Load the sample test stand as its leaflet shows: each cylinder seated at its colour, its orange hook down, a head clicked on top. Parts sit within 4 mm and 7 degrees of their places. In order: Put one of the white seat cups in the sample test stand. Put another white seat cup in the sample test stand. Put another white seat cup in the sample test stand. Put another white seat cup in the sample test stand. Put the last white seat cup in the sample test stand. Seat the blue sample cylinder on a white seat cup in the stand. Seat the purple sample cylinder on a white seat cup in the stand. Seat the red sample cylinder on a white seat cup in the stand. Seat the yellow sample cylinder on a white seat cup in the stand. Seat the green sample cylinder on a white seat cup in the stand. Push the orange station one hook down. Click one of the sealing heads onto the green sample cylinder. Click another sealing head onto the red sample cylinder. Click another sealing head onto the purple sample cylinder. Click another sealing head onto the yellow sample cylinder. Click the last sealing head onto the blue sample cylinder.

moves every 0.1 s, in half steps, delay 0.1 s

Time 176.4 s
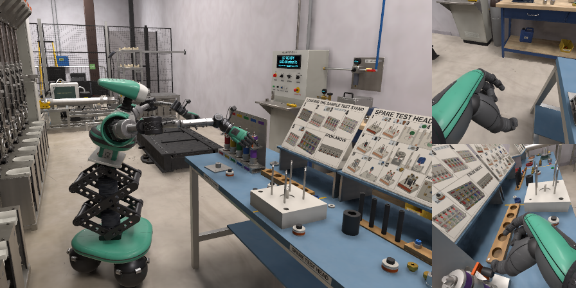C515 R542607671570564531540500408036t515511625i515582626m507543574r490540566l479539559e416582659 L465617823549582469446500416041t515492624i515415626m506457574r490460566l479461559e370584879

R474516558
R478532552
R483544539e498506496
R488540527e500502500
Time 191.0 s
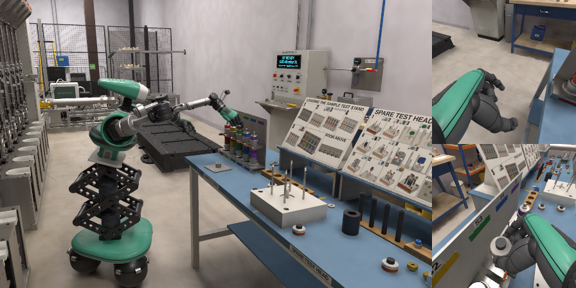C515 R529596730547582532556500417024t513520624i514572626m507545563r490543556l478542551e425570685 L456622791553582478461500408041t515492624i515415626m506457574r490460566l479461559e397577859

hold
hold
hold
R497500499t502516497i503483496
R497504499t501500500i500499500
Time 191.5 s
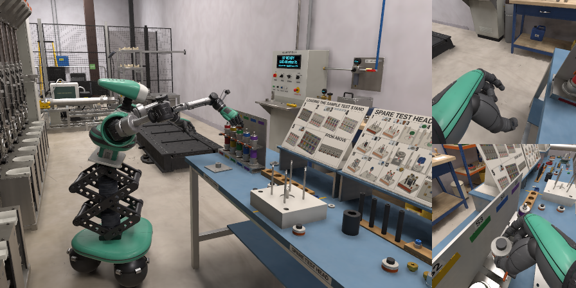C515 R529596730548582532556500417024t512520624i514572626m507545563r490543556l478542551e425570685 L456622791553582478461500408041t515492624i515415626m506457574r490460566l479461559e397577859

Rt500499500i500501500
Rt500499500i500502500
Rt500499500i500502500
R497498499t500498500i500502500
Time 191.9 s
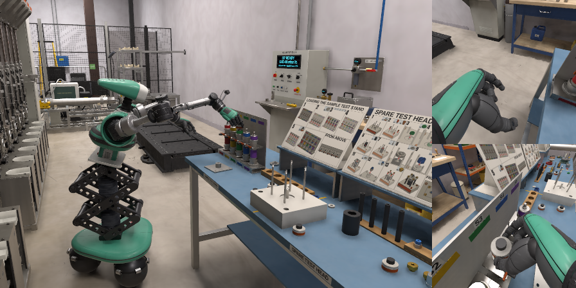C515 R529596730548582532556500417028t512517624i514575626m507545563r490543556l478542551e425570684 L456622791553582478461500408041t515492624i515415626m506457574r490460566l479461559e397577859

R491480495t501493500i500507500m500499504r500498504l501498502
R480460489t502490500i500511500m500498507r500499503l501498503
R458446480t502493500m500498507r500498507l501498506
R440446466500504500500i501504499m499500506r500500504
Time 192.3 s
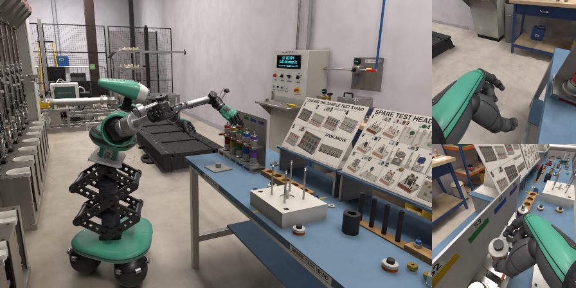C515 R527591729548582532556500417039t513510624i514583626m507544568r490542559l479540554e422567681 L456622791553582478461500408041t515492624i515415626m506457574r490460566l479461559e397577859

R451458437500514500500t501499500m499500504r500500504l500499503e469474451
R476476414499524503500t501500500m500500503r500500502l500500502
R501494403499530503500r500500502l500500502
R514500406500532500500m500500501
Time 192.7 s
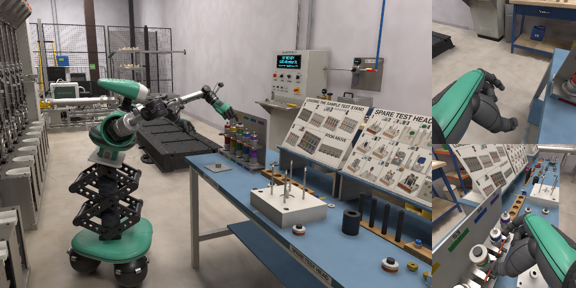C515 R519584715551582527546500411041t515508624i515585625m506543573r490541564l479539558e417564673 L455622791553582478461500408041t515492624i515415626m506457574r490460566l479461559e397577859

R515504423500528500500r500499501
R510502445500520500500r500499501
R506500471
hold
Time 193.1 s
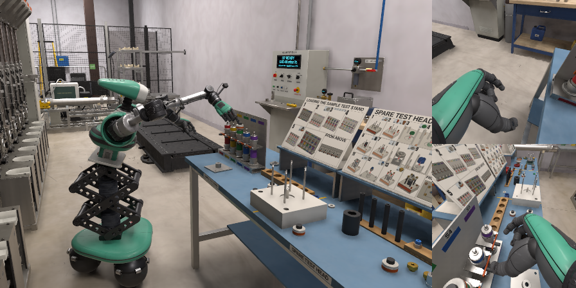C515 R522584701555582518531500405041t515508624i515585625m506543574r490541565l479539559e417565672 L456622791553582478461500408041t515492624i515415626m506457574r490460566l479461559e397577859

R500498500498502501500
hold
hold
hold
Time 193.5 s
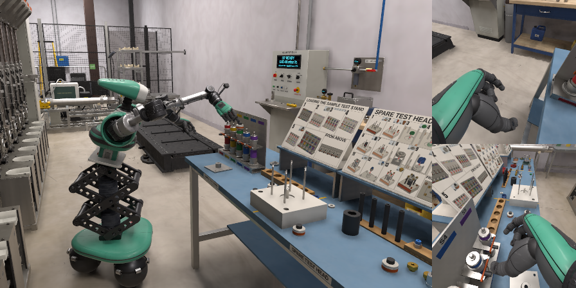C515 R522584700555582517530500404041t515508624i515585625m506543574r490541565l479539559e418565672 L456622791553582478461500408041t515492624i515415626m506457574r490460566l479461559e397577858

B500499500
R500500500 B501496500
B502490500
B504484501
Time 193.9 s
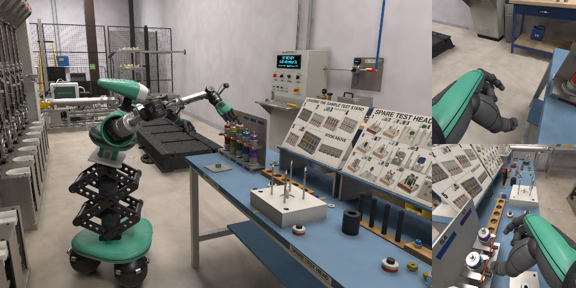C515 R523584699555582516530499405041t515508624i515585625m506543574r490540565l479539559e418565671 L456622790553582478461500408041t515492624i515415626m506457574r490460566l479461559e397577857

B505479501
B506474501
B507468500
B508463501
